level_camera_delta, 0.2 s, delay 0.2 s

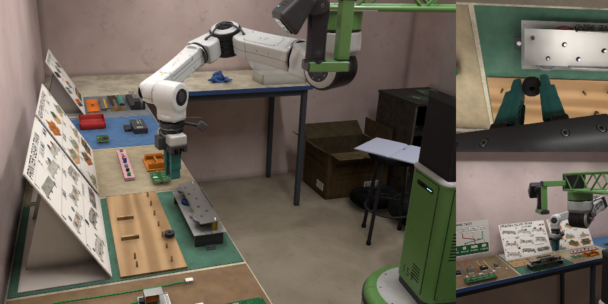R -148 523 1284, -1 100 0, 50 0 -87, 25. Base. Camera 626, 1 34 94, 100 -2 0

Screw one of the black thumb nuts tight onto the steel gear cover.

R554512518500481499475 B500500500
